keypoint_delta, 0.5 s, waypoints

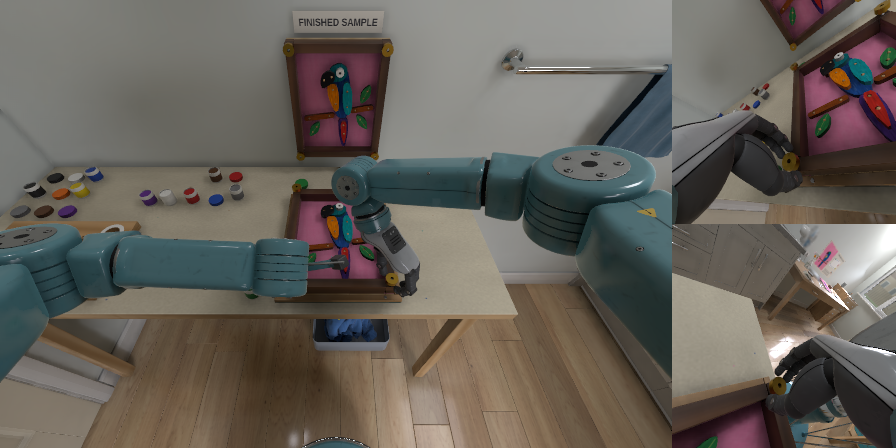R 114 490 286, 0 100 0, 65 0 -76, 29, tips 15 25 124, 24 69 126, 6 69 125. L -107 489 286, 0 100 0, 50 0 -87, 30, tips 15 -24 124, 24 -69 125, 6 -69 125. Base. Head 0 49. Camera 554, 0 75 66, 100 0 0

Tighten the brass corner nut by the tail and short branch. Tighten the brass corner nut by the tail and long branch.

R500500500517500480483500520t502522495i498485497m500487497 L500500500493500514508500486t500489498i499509499m500507500 E500500
